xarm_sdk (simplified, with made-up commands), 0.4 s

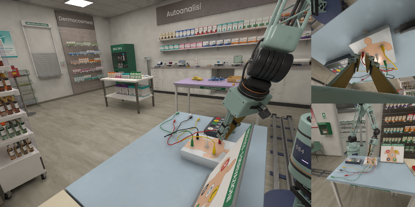R 601 116 99, 16 -41 -90, 92 39 -2, 18. Camera 849 729 451, 7 -95 -30, -100 -5 -6
arm.set_servo_cartesian([600.5, 115.9, 99.5, -178.8, 26.0, 113.6])
arm.set_gripper_position(87)

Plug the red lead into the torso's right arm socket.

arm.set_servo_cartesian([624.7, 58.5, 144.0, -170.6, 23.7, 131.8])
